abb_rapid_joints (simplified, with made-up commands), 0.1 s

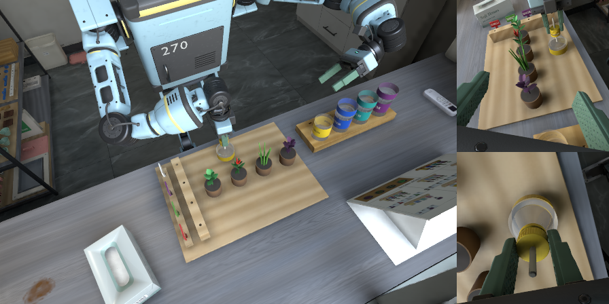R joints 78 14 -72 106 61 -106 2, 395 -11 102, 1 1 -100, -99 16 0, 32. L joints 80 72 -58 89 142 -78 69, 471 324 272, 0 -89 -46, -86 24 -45, 90. Torso joints 454. Base. Camera 960 -186 841, -56 18 -81, 40 91 -7
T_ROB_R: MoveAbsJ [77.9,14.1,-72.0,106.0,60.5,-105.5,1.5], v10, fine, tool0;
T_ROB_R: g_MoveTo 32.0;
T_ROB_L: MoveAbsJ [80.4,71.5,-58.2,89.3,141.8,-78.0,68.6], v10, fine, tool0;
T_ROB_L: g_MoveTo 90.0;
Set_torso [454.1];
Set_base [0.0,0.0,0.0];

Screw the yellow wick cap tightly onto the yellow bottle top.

T_ROB_R: MoveAbsJ [74.0,12.6,-68.1,105.4,57.0,-109.1,25.6], v200, fine, tool0;
T_ROB_R: g_MoveTo 27.1;
Set_base [0.1,0.0,0.0];
